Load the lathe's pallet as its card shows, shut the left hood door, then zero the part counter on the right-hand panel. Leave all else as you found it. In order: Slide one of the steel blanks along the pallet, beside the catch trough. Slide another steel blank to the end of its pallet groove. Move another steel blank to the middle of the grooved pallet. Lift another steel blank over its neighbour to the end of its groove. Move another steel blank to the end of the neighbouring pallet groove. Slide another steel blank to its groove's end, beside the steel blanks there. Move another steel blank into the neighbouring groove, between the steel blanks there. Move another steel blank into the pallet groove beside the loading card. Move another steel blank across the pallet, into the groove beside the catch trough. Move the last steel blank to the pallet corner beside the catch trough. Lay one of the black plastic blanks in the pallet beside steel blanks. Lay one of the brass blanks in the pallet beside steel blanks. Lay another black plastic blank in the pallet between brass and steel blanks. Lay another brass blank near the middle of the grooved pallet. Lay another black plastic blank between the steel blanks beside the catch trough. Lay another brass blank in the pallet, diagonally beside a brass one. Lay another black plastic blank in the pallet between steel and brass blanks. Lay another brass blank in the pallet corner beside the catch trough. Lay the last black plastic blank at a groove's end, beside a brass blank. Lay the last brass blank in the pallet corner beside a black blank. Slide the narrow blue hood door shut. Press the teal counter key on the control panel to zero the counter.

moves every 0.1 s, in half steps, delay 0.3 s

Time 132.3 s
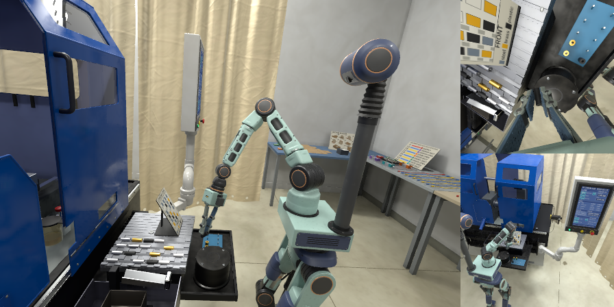C515 R481655476476594475566535567016e539513512

R470490462518480519500
R468492464520482518500
R465496466521482520500e488498378
R462498465523480523500e488506382
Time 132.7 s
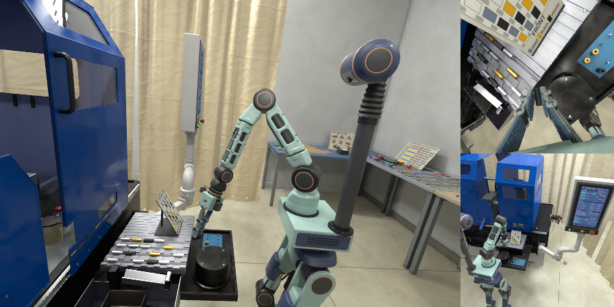C515 R474651465465592483548533581016e533506485

R463502470523478523500e490516389
R462506473523478523500e489524394
R462508473523478523500
R462508475523478523500
